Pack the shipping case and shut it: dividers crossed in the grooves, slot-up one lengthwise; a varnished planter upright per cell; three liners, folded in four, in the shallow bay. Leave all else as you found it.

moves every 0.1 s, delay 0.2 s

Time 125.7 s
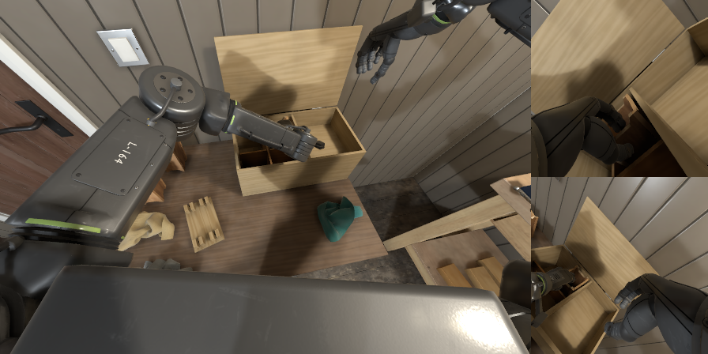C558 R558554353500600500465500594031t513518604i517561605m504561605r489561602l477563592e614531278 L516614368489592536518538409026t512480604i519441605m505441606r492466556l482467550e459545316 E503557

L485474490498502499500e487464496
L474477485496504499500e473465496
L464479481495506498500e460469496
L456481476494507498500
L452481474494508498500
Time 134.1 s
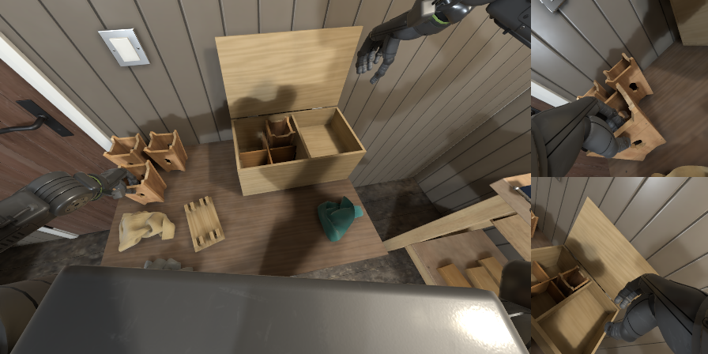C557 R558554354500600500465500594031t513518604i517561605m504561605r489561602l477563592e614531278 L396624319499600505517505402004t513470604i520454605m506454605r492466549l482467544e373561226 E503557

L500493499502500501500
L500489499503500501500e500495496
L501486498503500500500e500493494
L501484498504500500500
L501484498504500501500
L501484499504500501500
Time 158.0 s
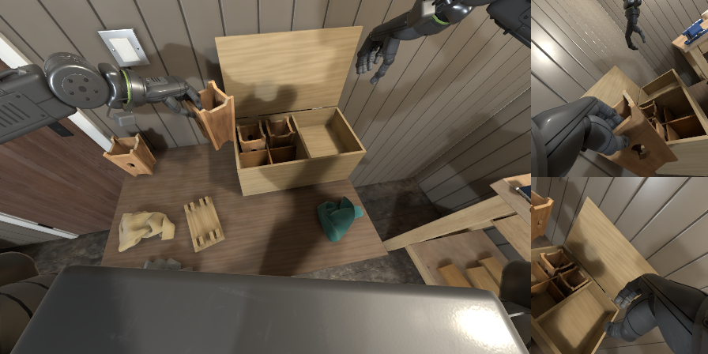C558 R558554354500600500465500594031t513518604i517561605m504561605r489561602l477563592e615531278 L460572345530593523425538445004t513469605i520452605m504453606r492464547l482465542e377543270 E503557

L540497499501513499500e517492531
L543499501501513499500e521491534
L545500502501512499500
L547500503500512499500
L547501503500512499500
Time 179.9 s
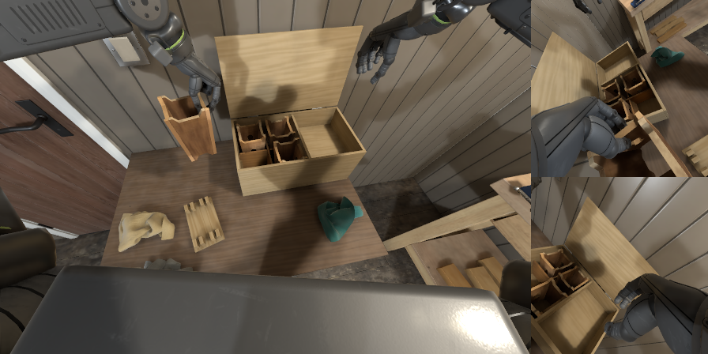C558 R558554354500600500465500594031t513518604i517561605m504561605r489561602l477563592e614531278 L469570344472595486415469458004t513472605i521455605m506454605r492464547l482465543e403522296 E503557

L547502500500514501500e538498523
L545502499500513501500e538500521
L542502499500512501500e536501519
L536503499500510500500e533502516
L531505500500508500500
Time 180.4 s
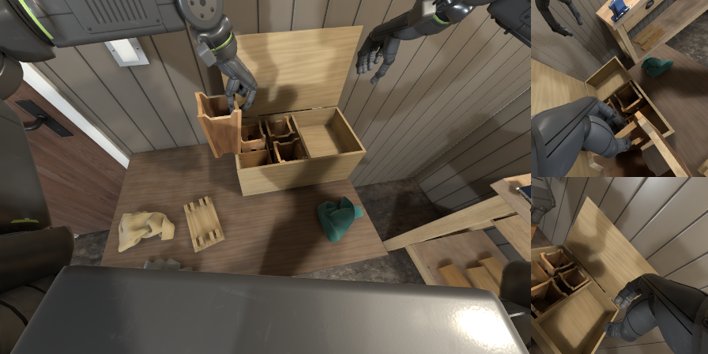C558 R558554354500600500465500594031t513518604i517561605m504561605r489561602l477563592e614531278 L487571345469595491409467473004t513472605i521455605m506454605r492464547l482465543e417521305 E503557

L525508500500506500500
L520511501
L514511501
L510509501
L506506500
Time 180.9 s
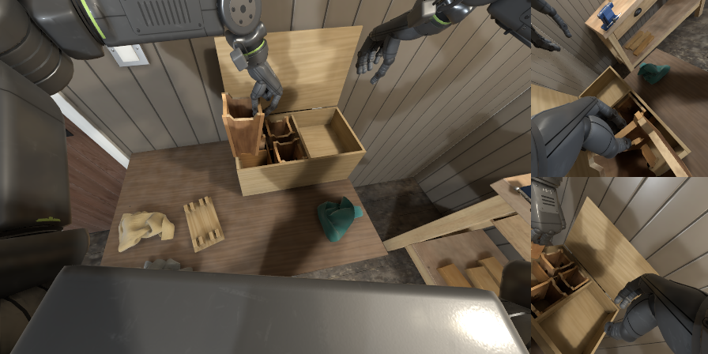C558 R558554353500600500465500594031t513518604i517561605m504561605r489561602l477563592e614531278 L499575346467594494407467483004t513472605i521455605m506454605r492464547l482465543e427523309 E503557

hold
hold
hold
Lt504480492m499504499
hold
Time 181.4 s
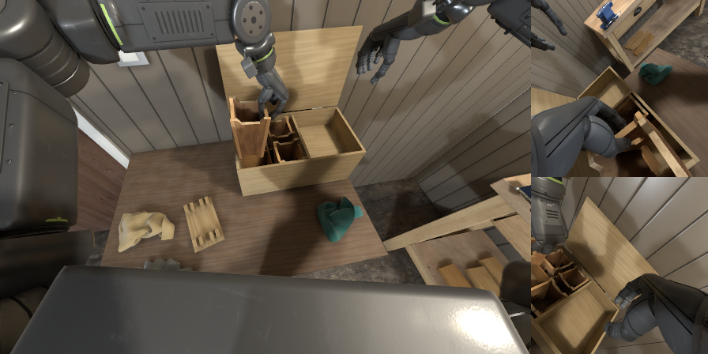C558 R558554353500600500465500594031t513518604i517561605m504561605r489561602l477563592e614531278 L501577346468594494407467483004t513472605i521455605m506454605r492464547l482465543e428524310 E503557

hold
L497499498
hold
hold
hold
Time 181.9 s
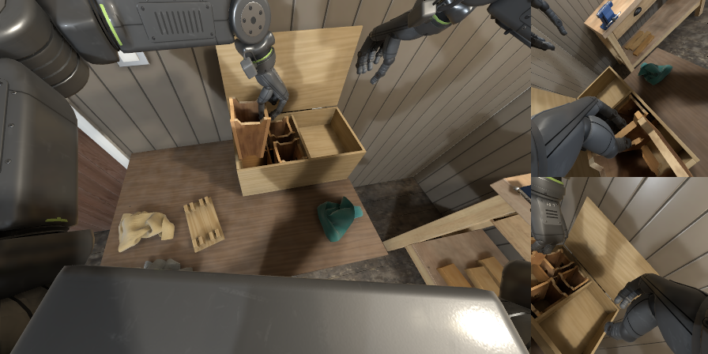C558 R558554353500600500465500594031t513518604i517561605m504561605r489561602l477563592e614531278 L500577346468594494407467483004t513472605i521455605m505454605r492464547l482465543e428524310 E503557

hold
L500499499
L500500499500499500500
L500502500501499499500
L500503500501498499500
L501504500501498498500
L501505500502497497500
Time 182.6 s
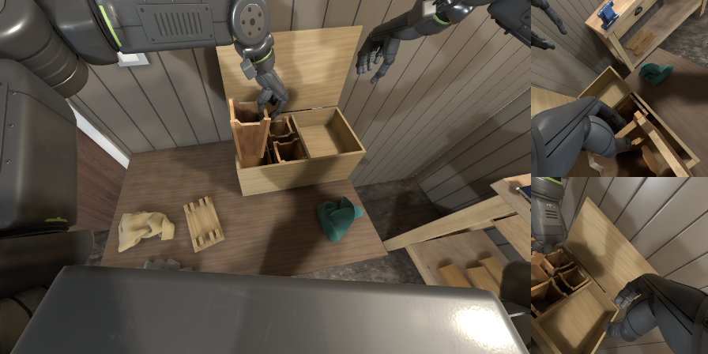C558 R558554353500600500465500594031t513518604i517561605m504561605r489561602l477563592e614531278 L501578346469595494407468481004t513472605i521455605m505454605r492464547l482465543e427524310 E503557

L501508500
L501511499501498498500
L500516499
L499520499501499499500e501507503
L499523499
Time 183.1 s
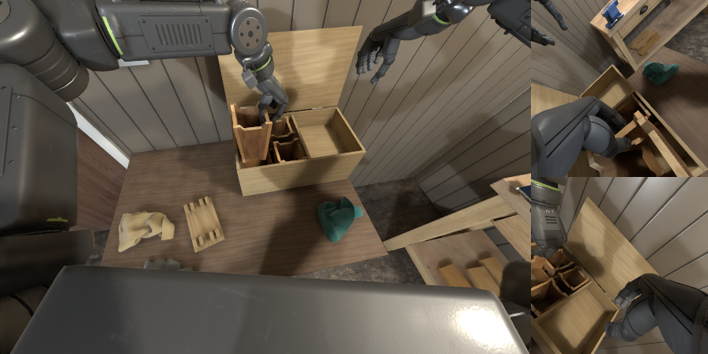C558 R558554353500600500465500594031t513518604i517561605m504561605r489561602l477563592e614531278 L501582347472596495407471478004t513472605i521455605m505454605r492464547l482465543e426526310 E503557

L498525498
L498525498
L498525498
L498525499
L499525499
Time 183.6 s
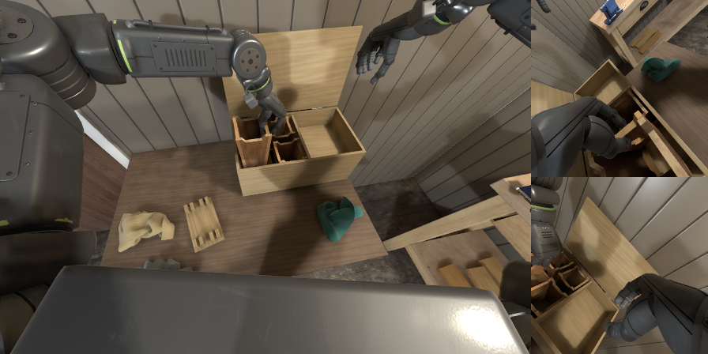C558 R558554353500600500465500594031t513518604i517561605m504561605r489561602l477563592e614531278 L501592347472596496407472477004t513472605i521455605m505454605r492464547l482465543e426530312 E503557

L499524499e504511504
L499525498e505510504
L498524498
L499524498
L499522498
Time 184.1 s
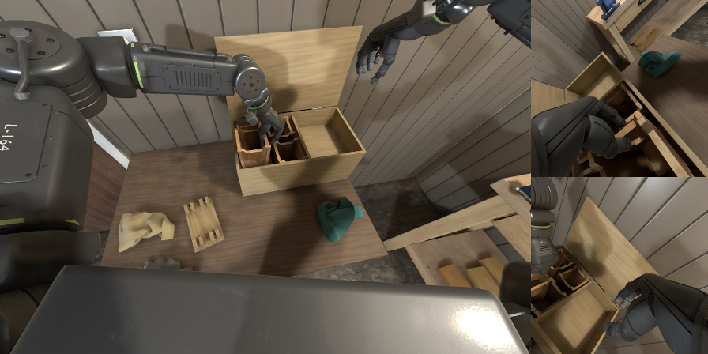C558 R558554353500600500465500594031t513518604i517561605m504561605r489561602l477563592e614531277 L501603347472596496407472477004t513472605i521455605m505454605r492464547l482465543e427535313 E503557

L499518499
L499513499
L499508499
L499504499
Lt502480492m500505498
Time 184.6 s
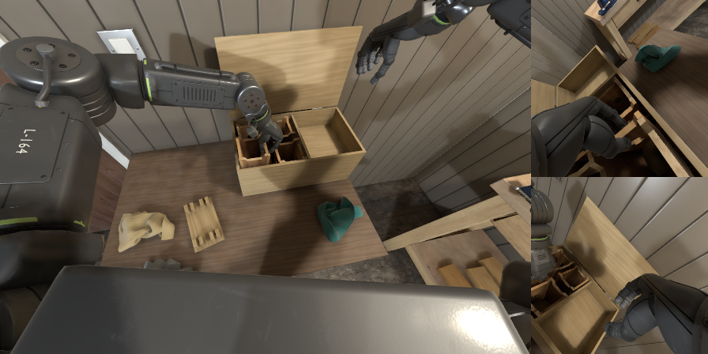C558 R558554353500600500465500594031t513518604i517561605m504561605r489561602l477563592e614531277 L501611347472596495407472477004t513472605i521455605m505454605r492464547l482465543e427539314 E503557

hold
hold
L499504498
L499508498500500499500
L499513498500500498500
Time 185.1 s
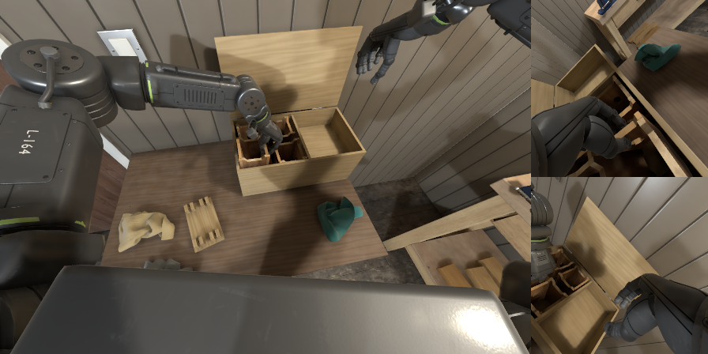C558 R558554353500600500465500594031t513518604i517561605m504561605r489561602l477563592e614531278 L501612347472596496407472477004t513472604i521455605m505454605r492464547l482465543e427539314 E503557

L499515498501500497500
L499515498501500496500
L498515498501500496500e497509500
L499511498501500496500
L498507499501500495500
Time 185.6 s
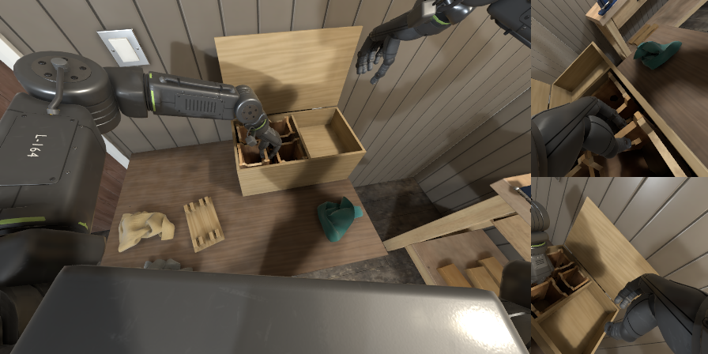C558 R558554353500600500465500594031t513518604i517561605m504561605r489561602l477563592e614531277 L501618346477597496406476477004t513472604i521455605m505454605r492464547l482465543e426543314 E503557

L498505499502500494500
L498504498502500492500
L498503498502501491500
L498502499502501490500
L498501499502500490500
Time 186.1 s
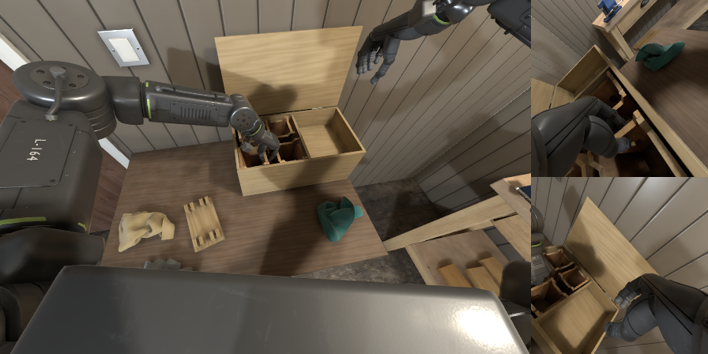C558 R558554354500600500465500594031t513518604i517561605m504561605r489561602l477563592e614531278 L501621346486599499404486477004t513471604i521455605m505454605r492464547l482465543e422546313 E503557

L497500499503500491500
L497500498502500492500
L497500498502500493500
L498500498501500495500
L499499499501500496500t504481492i497510496m499507496
